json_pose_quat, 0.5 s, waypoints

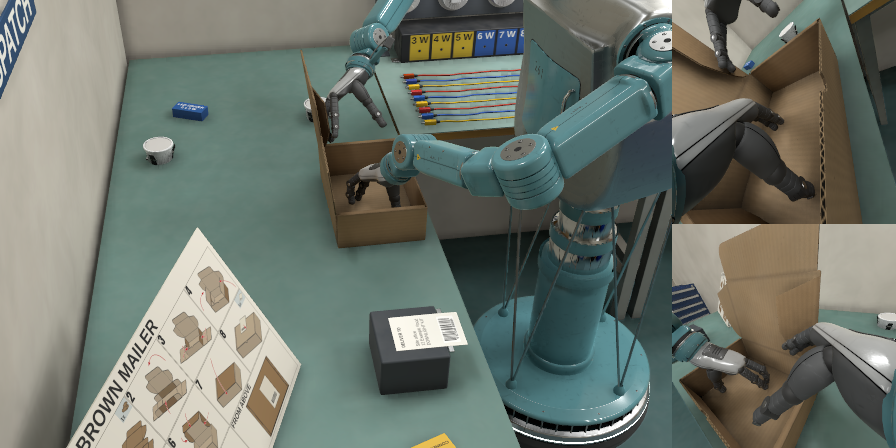R 481 -174 893, -11 76 -64, 99 14 -1, 96, tips 15 -12 123, 23 101 126, 4 104 126. L 479 -38 775, 2 -2 -100, -47 88 -3, 96, tips 16 10 122, 21 -106 124, 4 -106 126. Base. Camera 915 1273 1753, -21 -78 -59, -96 27 -1
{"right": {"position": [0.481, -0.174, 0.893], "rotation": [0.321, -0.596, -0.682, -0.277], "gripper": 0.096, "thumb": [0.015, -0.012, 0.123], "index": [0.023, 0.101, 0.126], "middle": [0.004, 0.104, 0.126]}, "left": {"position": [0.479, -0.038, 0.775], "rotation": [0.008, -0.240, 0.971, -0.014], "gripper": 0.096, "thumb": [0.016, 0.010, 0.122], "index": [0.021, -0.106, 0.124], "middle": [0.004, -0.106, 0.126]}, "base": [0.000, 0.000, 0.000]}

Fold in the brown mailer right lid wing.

{"right": {"position": [0.497, -0.170, 0.891], "rotation": [0.320, -0.593, -0.686, -0.275], "thumb": [0.015, -0.013, 0.124], "index": [0.021, 0.105, 0.124], "middle": [0.005, 0.109, 0.124]}, "left": {"position": [0.476, -0.034, 0.761], "rotation": [0.000, -0.244, 0.970, 0.000], "gripper": 0.087, "thumb": [0.018, 0.008, 0.123], "index": [0.021, -0.106, 0.125], "middle": [0.005, -0.099, 0.127]}}
